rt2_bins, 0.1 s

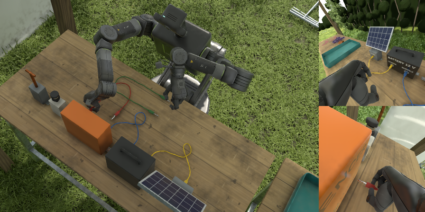R 671 -146 45, 21 14 -97, -8 -98 -16, 2, tips 17 34 106, 18 57 108, 6 45 62, -10 43 55, -22 43 50. L 528 199 249, 32 -18 -93, -50 -87 0, 15, tips 17 -26 106, 17 -68 108, 7 -43 74, -10 -40 66, -22 -39 60. Base. Camera 1232 537 1527, -45 -24 -86, -56 83 6

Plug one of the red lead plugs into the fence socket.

0 130 128 128 128 126 132 254 128 128 128 128 128 128 128 128 128 128 128 128 128 128 128 128 128 128 128 128 128 216 128 128 128 128 128 128 128 128 128 128 128 128 128 128 128 128 128 128
